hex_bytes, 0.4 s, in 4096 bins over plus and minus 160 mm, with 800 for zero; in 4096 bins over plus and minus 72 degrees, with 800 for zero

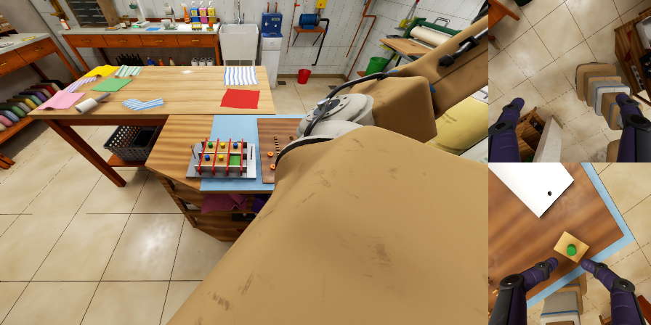R 464 471 417, 0 100 -1, 77 0 -64, 32, tips 0 -24 146, 0 24 147. L -443 227 -209, 0 100 0, 50 0 87, 126, tips 0 75 146, 0 -74 147. Base. Head -60 50. Camera 567, 0 77 64, 100 0 0

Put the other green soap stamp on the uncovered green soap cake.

81480A863800800800BF98008008008008008008037FE801800800800000800800800800800800800800800800800
